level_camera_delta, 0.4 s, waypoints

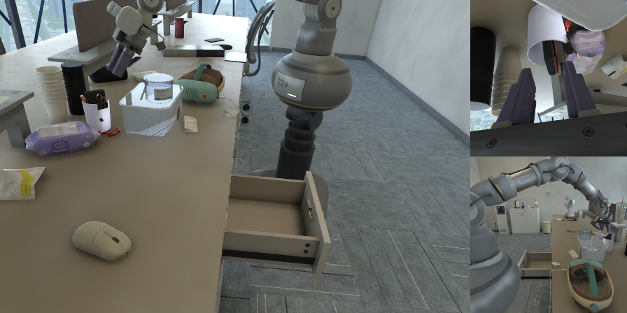R -335 293 955, -43 84 -33, 61 1 -79, 33. Camera 1221, 4 51 86, 100 -8 0

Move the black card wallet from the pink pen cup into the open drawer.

R469555478493501509488
